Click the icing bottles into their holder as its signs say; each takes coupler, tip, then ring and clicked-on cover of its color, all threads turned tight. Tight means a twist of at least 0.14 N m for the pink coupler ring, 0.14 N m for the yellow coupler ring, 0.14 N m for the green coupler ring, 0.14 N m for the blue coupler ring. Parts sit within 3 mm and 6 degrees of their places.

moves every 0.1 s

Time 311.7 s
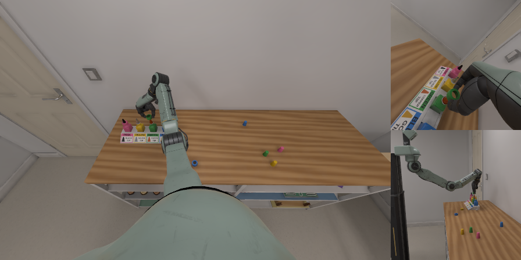C550 R424640398500600500400500500017t519530649i520579650m508554576r486551567e477613327 E505550

hold
R501502501
R501504501
R501506501
R500508500
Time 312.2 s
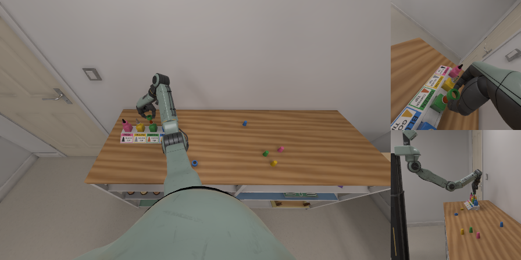C550 R424642399500600500400500500017t519530649i520579650m508554576r486551567e477613326 E505550

R500511500
R500512500
R500512500
R500512499
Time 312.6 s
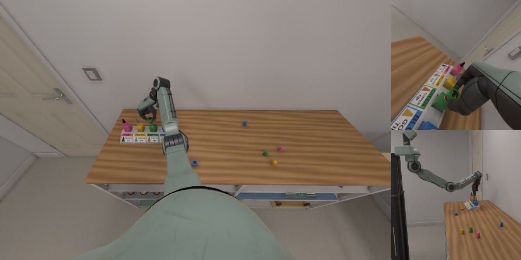C550 R424647399500600500400500500017t519530649i520579650m508554576r486551567e478615325 E505550

R500511499
R500509500
R500508500
R500507500
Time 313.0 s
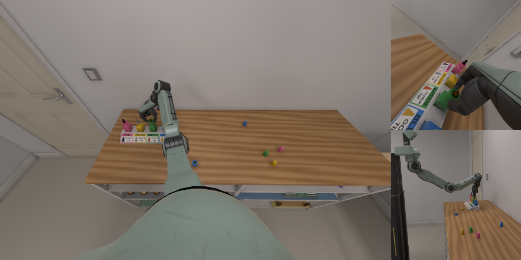C550 R424651399500600500400500500017t519530649i520579650m508554576r486551567e478616324 E505550

R500505500
R500504500
R501505500
R501504500
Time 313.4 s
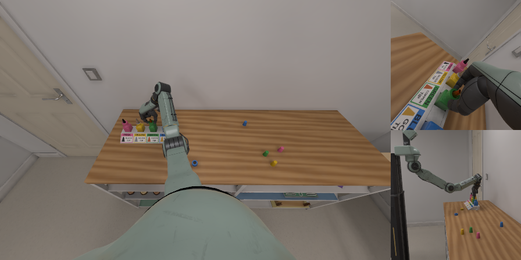C550 R424654399500600500400500499017t519530649i520579650m508554576r486551567e478617324 E505550

R501503501501503500500
R500503501500506500500
R500503500500511500500
R501503501500517500500
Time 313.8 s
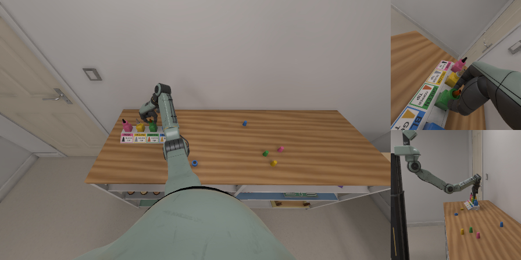C550 R424654399500600500400500509017t519530649i520579650m508554576r486551567e478620322 E505550

R501503501500524500500
R501503501500529500500
R501503501500531500500
R500503501500533500500
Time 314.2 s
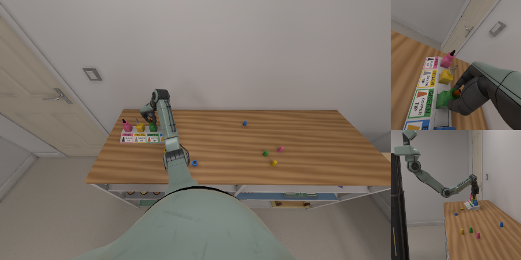C550 R424654399500600500412500547017t519530649i520579650m508554576r486551567e478630314 E505550

R501503500500533500500
R501502500500533500500
R501502501500533499500
R501503500500533499500
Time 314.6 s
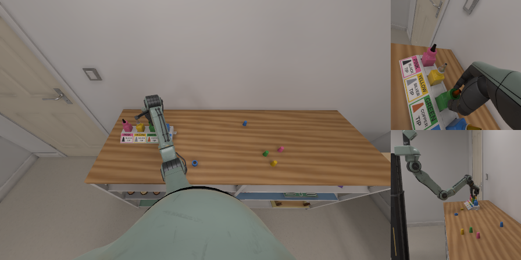C550 R424654399499600500440500580017t519530649i520579650m508554576r486551567e475636306 E505550

R501502500500533500500
R501502500500533500500
R501503500500533499500
R500502500500533499500
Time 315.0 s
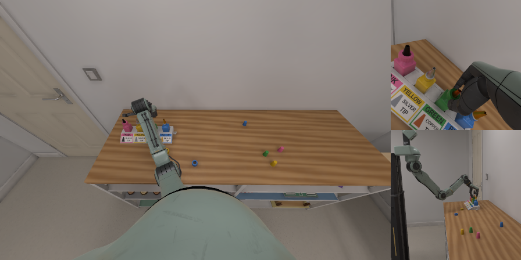C550 R424654399499600500492500600017t519530649i520579650m508554576r486551567e469636302 E505550

R500502500500534499500
R500502500500534499500
R501502500500533499500t502510498
R501501500499533499500
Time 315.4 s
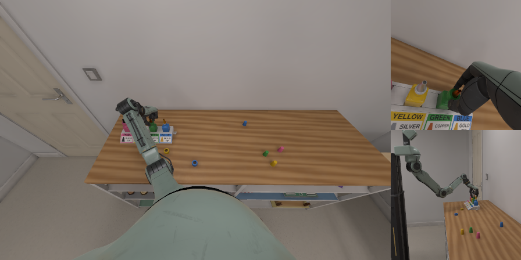C550 R425654399499600501541500591017t519530649i520579650m508554576r486551567e461631304 E505550

R500501500499532499500
R500500500500530499500
R500499499500526500500
R500499500500520500500
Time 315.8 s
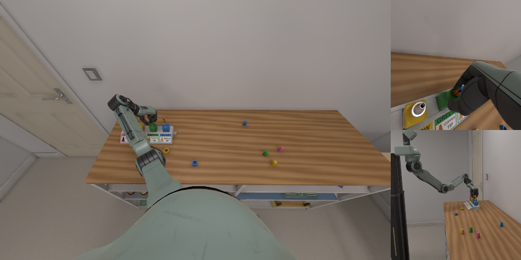C550 R425654398499600500577500564017t519530649i520579650m508554576r486551567e453621309 E505550

R500498500500513499500
R500497500500508500500
R500498500500504500500
hold
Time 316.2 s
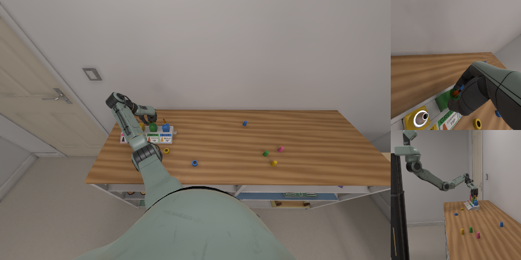C550 R425654398500600500585500552017t519530649i520579650m508554576r486551567e451616311 E505550

hold
Rt501509498i501492498m500500501r500500501
Rt500499500i500501500m500500502r500499502
Rt500495500i501505500m500500503r500499503
Rt495496500i505503500m500500503
Rt487501500i512499500m500500503r500500502
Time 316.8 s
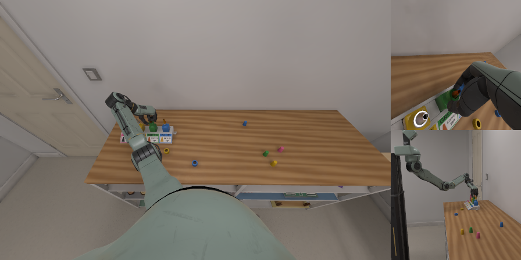C550 R425653399500600501585500552023t518527649i522583650m508554579r486550570e451616311 E505550

Rt482507500i517493500r500500502
Rt483510500i515491500m500500502
Rt492510500i507491500r500500502
Rt502510500i499491499m500500502
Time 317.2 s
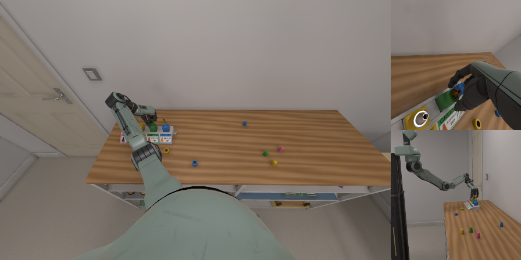C550 R425653398500600500585500552010t497535649i541574650m508554581r486550572e451616311 E505550

Rt509511500i494489498
Rt510507500i494492498
Rr500499501
Rt510505500i494494498m500500501
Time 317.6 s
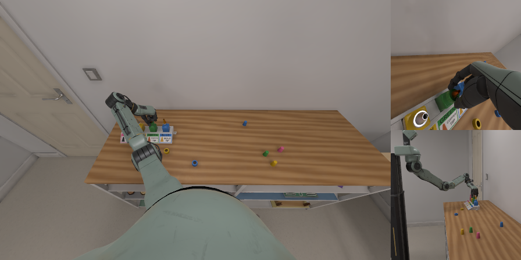C550 R425653398500600500585500552005t501538649i538571651m508554583r486550573e451616311 E505550

Rt511505499i493495497
Rt512505499i492495497
Rt513505498i492495497
Rt514507498i492494497
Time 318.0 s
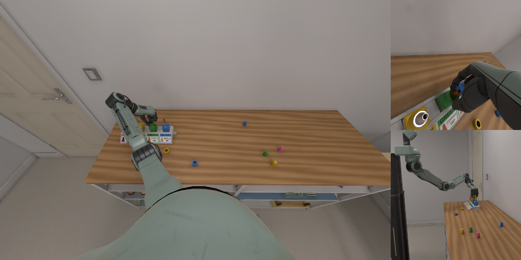C550 R425653398500600500585500552013t507533649i531576650m508554584r486549574e451616311 E505550

R500499500t513508498i492493497
Rt511509498i494491498
Rt505500500i495501500
Rt503498500i498503500
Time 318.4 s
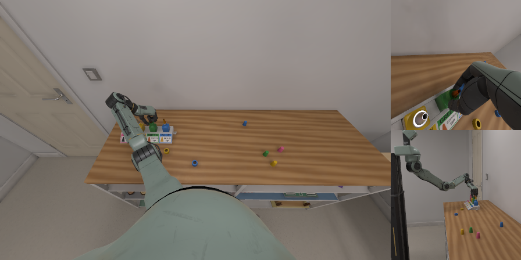C550 R425653398500600500585500552018t517530649i521580650m508554584r486549574e451616311 E505550

Rt502496499i500505499
Rt499497499i503503499r500500501
Rt490499500i509500500
Rt483505500i516495500
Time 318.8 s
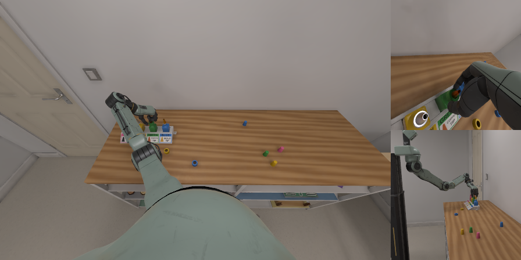C550 R425653399500600500585500552023t515526649i525583650m508554584r486549574e451616311 E505550

Rt482510500i517491500
Rt489510500i511491500
Rt499510500i502491500
Rt506511500i495490499
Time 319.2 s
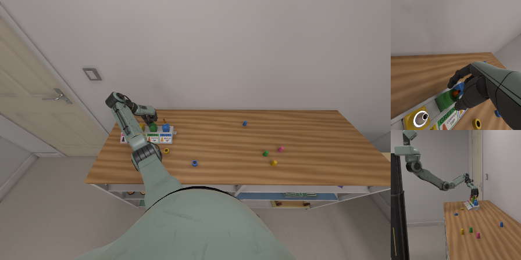C550 R425653398500600500585500552007t498537649i541573650m508554584r486549575e451616311 E505550

Rt509511499i493489497
Rt509506500i494493498
Rt510505500i495494498
Rt511504500i494495498
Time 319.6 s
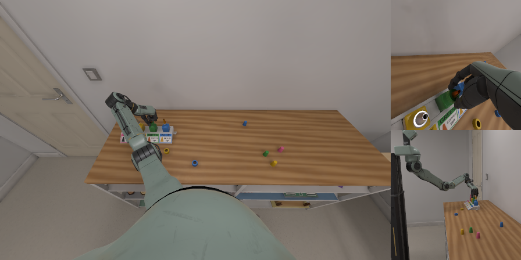C550 R425653398500600500585500552006t501538649i537571650m508554584r486549575e451616311 E505550

Rt512505499i493495497
Rt513505498i492495497
Rt513506498i491494497
Rt513508498i491493497
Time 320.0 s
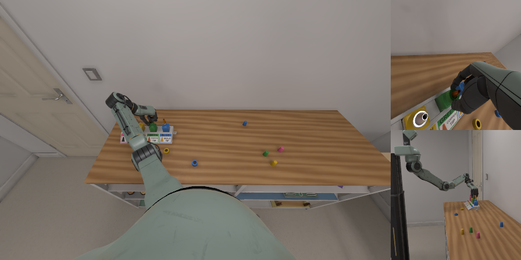C550 R425653398500600500585500552014t510532649i529577650m508554584r486549575e451616311 E505550

Rt512509498i493492497
Rt510510498
Rt504499500i498502500
Rt502496499i499505500
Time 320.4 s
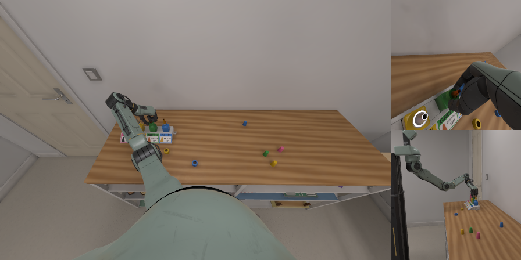C550 R425653398500600500585500552018t518530649i521579650m508554584r486549575e451616311 E505550

Rt500496499i500505500
R500501500t493498500i506502500
Rt486503500i514497500
Rt482508500i518492500
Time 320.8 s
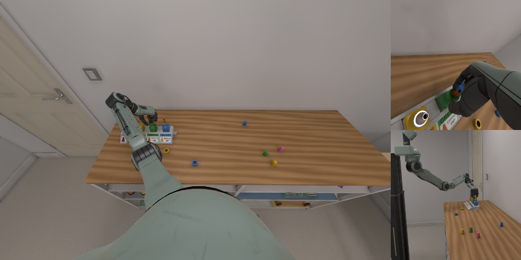C550 R425653398500600500585500552022t511527649i528583650m508554584r486549575e451616311 E505550

Rt485510500i514490500
Rt494510500i505491499
Rt504511500i497490499
Rt509511500i493490498
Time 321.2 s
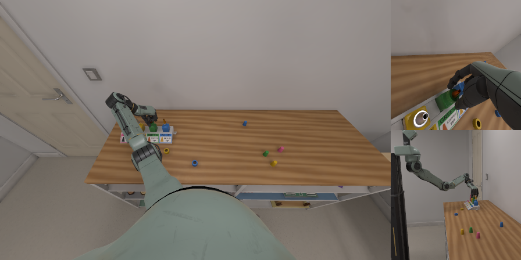C550 R425654398500600500585500552005t499539649i540571650m508554584r486549575e451616311 E505550

Rt510506500
Ri494494498
Rt510505500
Rt511505499i493495497
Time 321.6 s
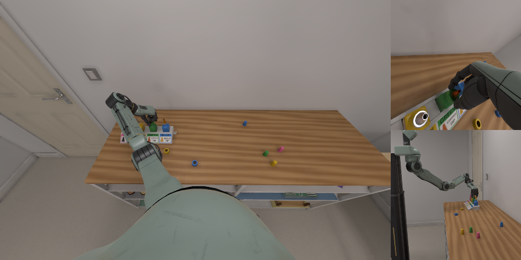C550 R425653398500600500585500552006t502537649i537572651m508554584r486549575e451616311 E505550

Rt512505499i492495497
Rt513506498i491495497
R500499500t513507498i492493497
Rt513509497i493492497
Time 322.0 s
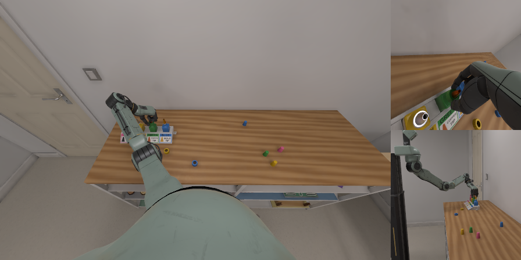C550 R425654398500600500585500552015t511532649i527578650m508554584r486549575e451616311 E505550

Rt511510498i495491498
Rt505500500i496501500
Rt502497500i498504500
Rt501496500i499505500
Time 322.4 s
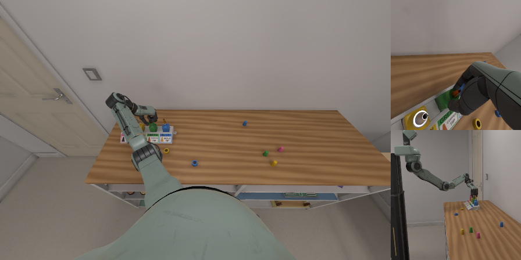C550 R425653398500600501585500552019t518529649i521581650m508554584r486549575e451616311 E505550

R500500500t497497500i504503500
Rt489501500i511499500
Rt483506500i517494500
Rt483510499i516490499
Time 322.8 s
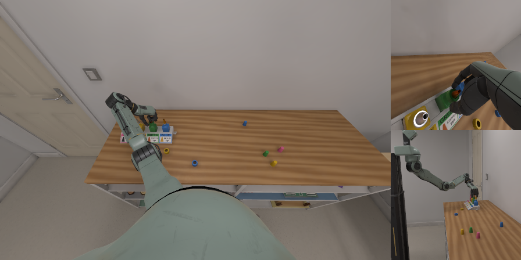C550 R425653398500600500585500552020t507528649i532581651m508554584r486549575e451616311 E505550

Rt491510499i509491499
Rt500510500i500491499
Rt506510500i494490498
Rt508510500i493490498
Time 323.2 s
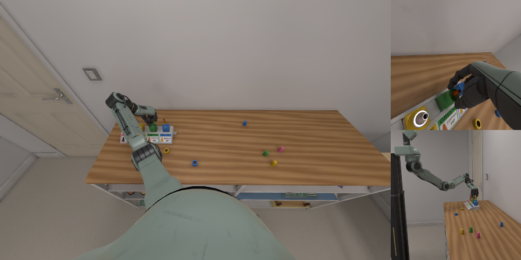C550 R425653398500600500585500552004t500539649i539571650m508554584r486549575e451616311 E505550

Rt509506500i495493498
Rt510505500i494494498
Rt511504499i493495497
Rt512505499i492495497
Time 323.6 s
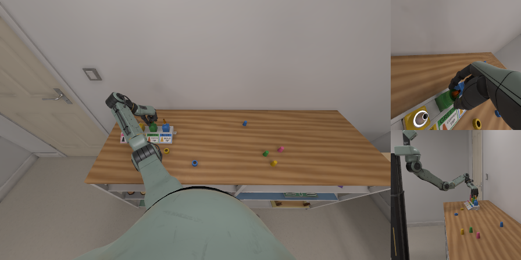C550 R425653398500600500585500552008t503536649i536573650m508554584r486549575e451616311 E505550

Rt513506498i492494497
Rt513507498i492494497
Rt513508498i493493498
Rt511509498i493492498
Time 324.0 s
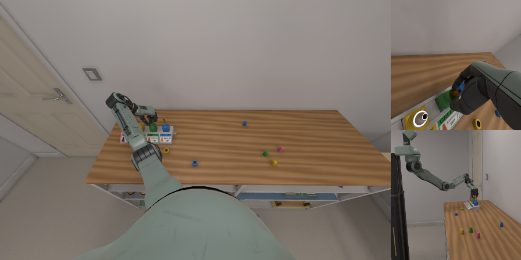C550 R425654398500600500585500552016t513531649i526578650m508554584r486549575e451616311 E505550

Rt509510498
Rt503498500i497502500
Rt501495500i500505500
Rt499496500i502504500
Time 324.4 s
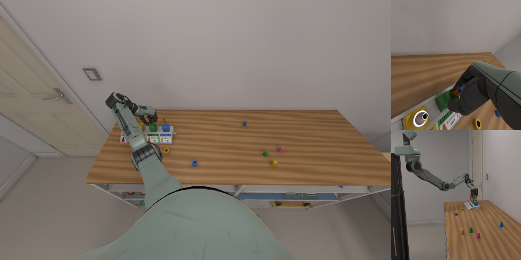C550 R425653398500600501585500552020t519528649i520581650m508554584r486549575e451616311 E505550

Rt492499500i508501500
Rt485504500i515496500
Rt481509499i517492499
Rt487510499i512490499
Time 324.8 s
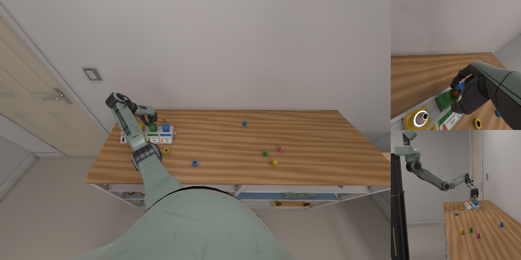C550 R425653398500600500585500552017t503530649i536579650m508554584r486549575e451616311 E505550

Rt496510499i503491499
Rt505510500i496490499
Rt509510500i494490498
Rt510506501i495493499
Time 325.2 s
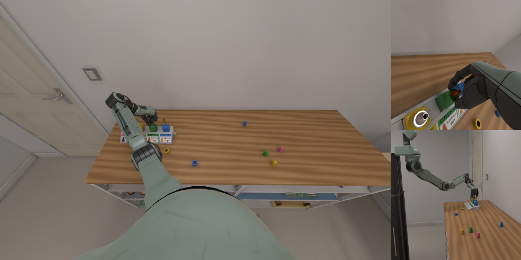C550 R425653398500600500585500552004t500539649i539570650m508554584r486549575e451616311 E505550

Ri495494498
R500501500t510505500i493494498
Rt511505499i492495497
Rt513505498i492495497
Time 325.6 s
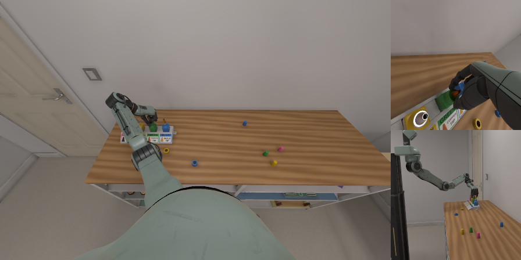C550 R425653399500600500585500552009t504536649i534574651m508554584r486549575e451616311 E505550

Rt514506498i492494497
Rt513507498i492493497
Rt512509498i493492497
Rt510510498i495491498
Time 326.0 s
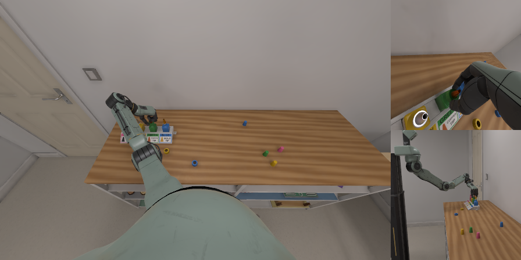C550 R425654398500600500585500552016t515531649i524579650m508554584r486549575e451616311 E505550

Rt504499500i496501500
Rt502496500i498504500
Rt501495499i500504499
Rt495497500i505502500
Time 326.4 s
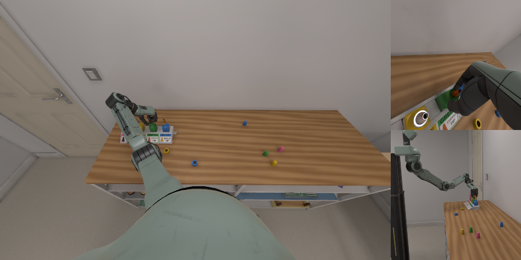C550 R425654398500600500585500552022t519527649i520582650m508554584r486549575e451616311 E505550

Rt487502500i512499500
Rt482508500i517493500
Rt484511500i515490500
Rt493510500i508491500
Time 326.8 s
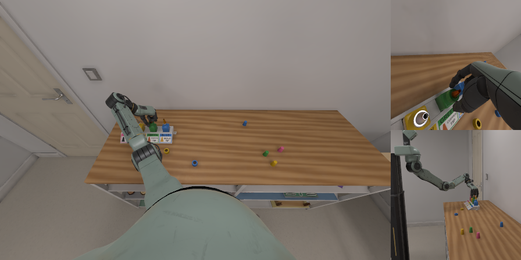C550 R425654398500600500585500552014t500532649i539577650m508554584r486549575e451616311 E505550

Rt502510500i499491499
Rt508511500i494490498
Rt510507500i494492498
hold
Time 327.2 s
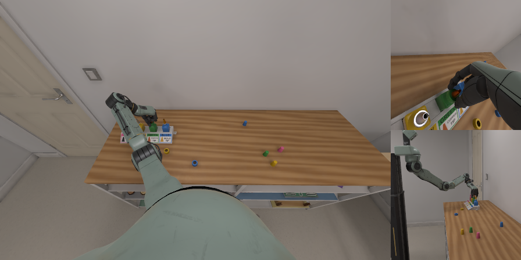C550 R425654398500600500585500552004t500539649i539571650m508554584r486549575e451616311 E505550

Rt510505500i494494498
Rt511505499i493495497
R500500500t512505499i492495497
Rt513506498i491495497
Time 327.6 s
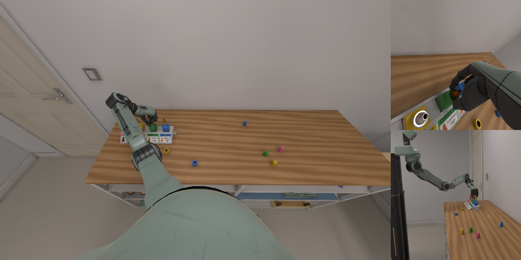C550 R425654398500600500585500552010t505535649i533575650m508554584r486549575e451616311 E505550

Rt513507498i491494497
Rt513508497i493492497
Rt511510497i495491497
Rt505500500i496501500
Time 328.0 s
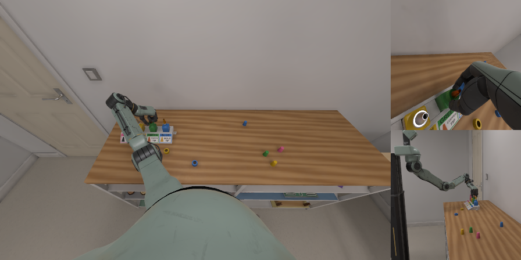C550 R425654398500600500585500552017t516530649i523579650m508554584r486549575e451616311 E505550

Rt503498500i498503500
Rt501496500i499505500
R500500500t498497500i502503500
Rt490500500i509500500
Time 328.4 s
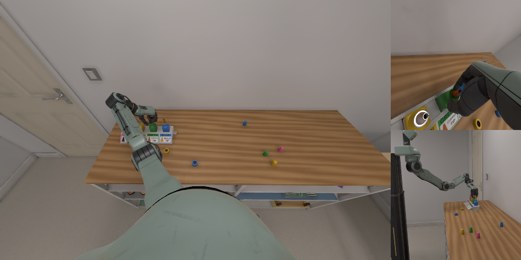C550 R425654398500600500585500552023t518527649i521583650m508554584r486549575e451616311 E505550

Rt484505500i516495500
Rt482510500i517491500
Rt489510500i511491500
Rt499510499i502491499
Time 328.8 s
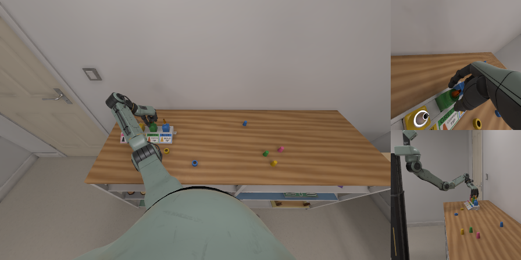C550 R425654398500600500585500552011t498534649i541575650m508554584r486549575e451616311 E505550

Rt507511499i495490498
Rt509510499i493490497
Rt509506500i494493498
Rt510505500
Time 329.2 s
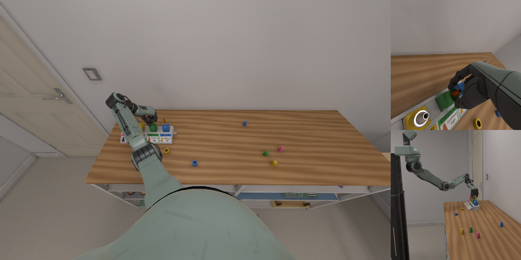C550 R425654398500600500585500552004t500539648i538571650m508554584r486549575e451616311 E505550

Rt511505500i494494498
Rt512505499i493495497
Rt513505499i491495497
Rt513506498i491494497
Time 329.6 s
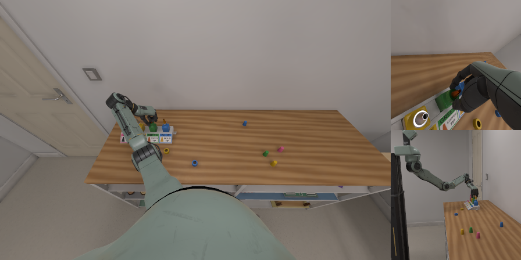C550 R425654398500600500585500552012t507534649i532576650m508554584r486549575e451616311 E505550

Rt513508498i492493498
Rt512509498i494492498
Rt510510498i496491498
Rt504499500i497502500
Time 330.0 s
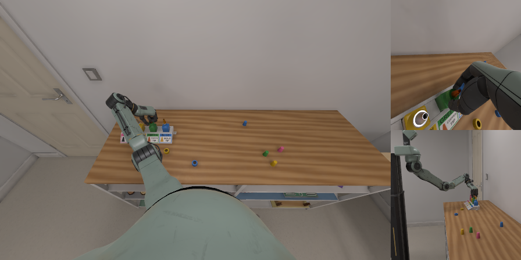C550 R425654398500600500585500552017t518530649i522579651m508554584r486549575e451616311 E505550

Rt502496499i499504499
Rt500496499i500504499
Rt493498500i506502500
Rt485502500i513498500
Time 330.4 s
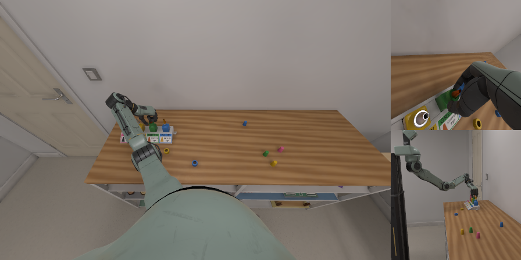C550 R425654398500600500585500552023t517526649i523583650m508554584r486549575e451616311 E505550

Rt482508500i518492500
Rt485510500i514490500
Rt494510500i505491500
Rt504511500i497490499
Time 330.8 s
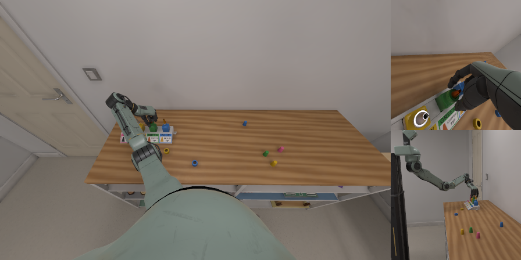C550 R425654398500600500585500552009t497536649i541573650m508554584r486549575e451616311 E505550

Rt509511500i493489498
Rt510506500i495493498
Ri495494498
Rt510505499i494494497
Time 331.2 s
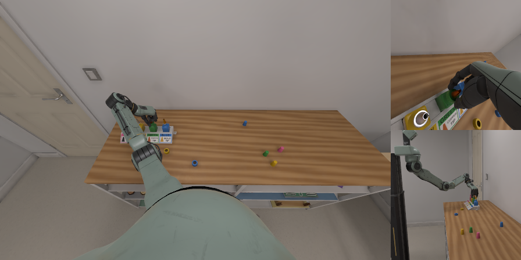C550 R425654398500600500585500552005t501538649i538571650m508554584r486549575e451616311 E505550

Rt511505499i493495497
Rt513505499i492495497
R500500500t513506498i491494497
Rt513507498i491493497
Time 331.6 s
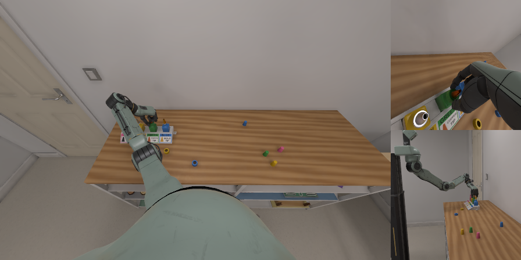C550 R425654398500600500585500552013t509533649i530577650m508554584r486549575e451616311 E505550

Rt512508498i492492498
Rt511510498
Rt505500500i497501500
Rt502497500i499503500
